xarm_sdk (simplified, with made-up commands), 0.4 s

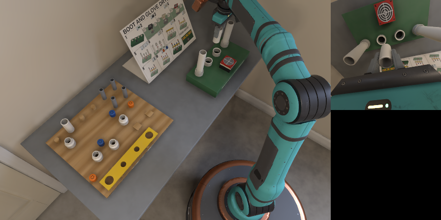R 704 -301 201, 0 1 -100, -24 97 1, 32. Base. Camera 156 432 989, 40 -30 -87, -60 -80 0
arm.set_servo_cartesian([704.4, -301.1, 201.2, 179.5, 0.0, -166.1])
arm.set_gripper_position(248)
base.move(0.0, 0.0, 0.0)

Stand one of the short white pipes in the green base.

arm.set_servo_cartesian([699.9, -323.2, 151.2, 180.1, -0.1, -164.4])
arm.set_gripper_position(172)
base.move(0.0, -0.2, 0.0)
